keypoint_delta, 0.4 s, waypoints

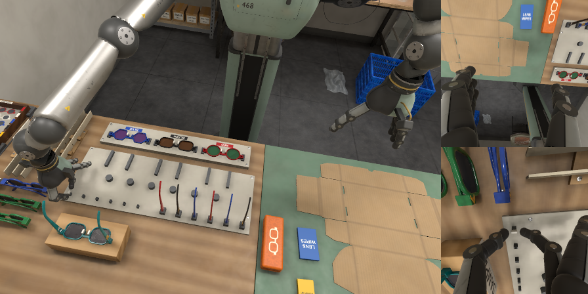R -414 787 414, 0 100 0, 16 0 99, 18, tips 0 -19 145, 23 103 129, 0 17 147, -23 101 131. L 399 488 448, 0 100 0, -99 0 16, 126, tips 0 76 145, 23 -74 147, 0 -74 147, -23 -74 147. Base. Camera 815, 6 79 61, 100 -8 0

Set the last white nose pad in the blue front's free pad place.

R500503499502499515497499486t500508500i500500500m500492500r500502498 L500500500 B500500500
